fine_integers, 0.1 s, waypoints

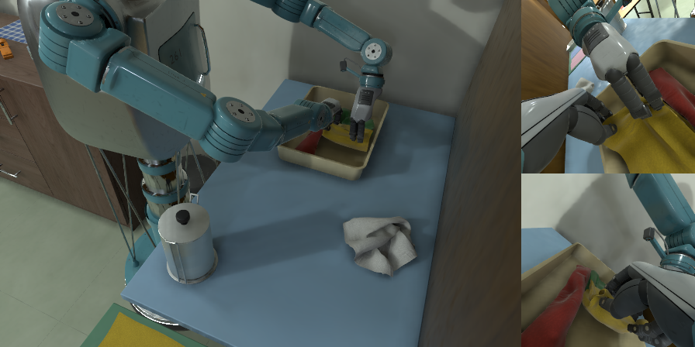R 469 158 879, 13 33 -94, 32 88 35, 0, tips 17 45 121, 21 60 125, 4 57 124. L 550 145 879, 6 10 -99, 6 99 10, 0, tips 17 -45 122, 22 -59 125, 3 -58 125. Base. Camera 519 -775 1582, -19 69 -70, 97 26 0
46901,15791,87863,5281,29779,5378,0,1702,4529,12144,2127,6006,12511,364,5727,12382,55000,14486,87890,954,30784,1531,0,1697,-4528,12162,2208,-5940,12541,338,-5755,12465,0,0,0

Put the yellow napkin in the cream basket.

46585,13117,85363,5544,29679,5711,0,1810,6401,11237,1978,4260,11760,410,5132,12100,54683,11812,85390,956,30788,1601,0,1826,-6347,11294,1974,-4128,11801,402,-5025,12133,0,-4,-4
